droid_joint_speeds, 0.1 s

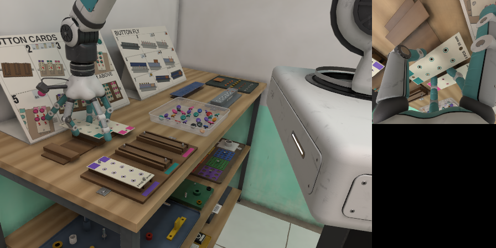R joints 25 54 85 0 41 84, 609 -251 51, 0 0 -100, -32 -95 0, 63, tips 0 -39 147, 109 -35 133, 23 32 147, -23 32 147, -106 -35 134. Torso joints 780. Base. Camera 264 410 393, 9 -91 -41, -99 -13 8

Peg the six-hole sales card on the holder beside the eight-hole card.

[0.00, -0.06, 0.08, 0.00, -0.02, -0.13, 0.70, 0.000, 0.000, 0.000, 0.000, 0.000, 0.000, 0.000, 0.000, 0.000, 0.000, 0.000, 0.000, 0.000, 0.000, 0.000, 0.001, 0.000, 0.000, 0.00]
